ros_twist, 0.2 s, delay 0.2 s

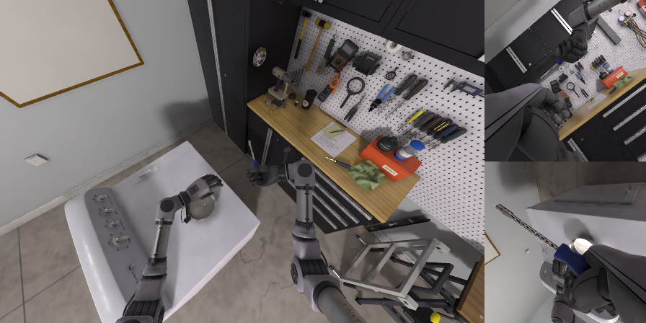R 509 -5 1260, -8 95 29, 14 30 -94, 0, tips 19 63 106, 21 39 65, 5 38 65, -11 33 58, -27 36 53. L 500 126 1092, 39 -50 -77, -45 63 -63, 53, tips 15 -13 124, 24 -81 125, 5 -81 125, -14 -82 122, -36 -83 109. Base. Head 0 60. Camera 227 0 1825, 50 0 -87, 0 -100 0

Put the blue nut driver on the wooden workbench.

right_twist: {linear: {x: -0.025, y: 0.003, z: -0.156}, angular: {x: -0.05, y: -0.01, z: 0.16}}
right_gripper: {position: 0.000}
right_thumb: {thumb_x: 0.000, thumb_y: 0.000, thumb_z: 0.000}
right_index: {index_x: 0.000, index_y: 0.000, index_z: 0.000}
right_middle: {middle_x: 0.000, middle_y: 0.000, middle_z: 0.000}
right_ring: {ring_x: 0.000, ring_y: 0.000, ring_z: 0.000}
right_little: {little_x: 0.000, little_y: 0.000, little_z: 0.000}
left_twist: {linear: {x: 0.026, y: -0.098, z: 0.035}, angular: {x: -0.49, y: -0.23, z: -0.32}}
left_gripper: {position: 0.054}
left_thumb: {thumb_x: 0.000, thumb_y: 0.014, thumb_z: 0.000}
left_index: {index_x: -0.001, index_y: -0.008, index_z: 0.000}
left_middle: {middle_x: 0.000, middle_y: 0.000, middle_z: 0.000}
left_ring: {ring_x: 0.000, ring_y: 0.000, ring_z: 0.000}
left_little: {little_x: 0.000, little_y: 0.000, little_z: 0.000}
cmd_vel: {linear: {x: 0.000, y: 0.000}, angular: {z: 0.00}}
head: {pan: 0.00, tilt: 0.00}
